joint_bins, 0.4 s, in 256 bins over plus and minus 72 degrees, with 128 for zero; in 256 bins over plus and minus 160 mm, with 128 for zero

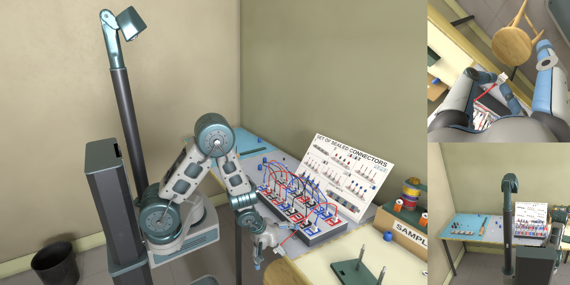R joints 130 -112 31 139 -9 -21 -107, 338 -197 15, 54 -2 -84, 2 100 -1, 13, tips 0 -17 156, 103 0 153, 0 15 155, -103 0 153. Torso joints 593. Base. Camera -123 -681 731, 38 83 -40, 90 -44 -5

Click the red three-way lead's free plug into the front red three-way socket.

125 128 123 128 131 137 132 0 128 128 128 124 128 129 128 128 128 130 128 129 128 128 128 128
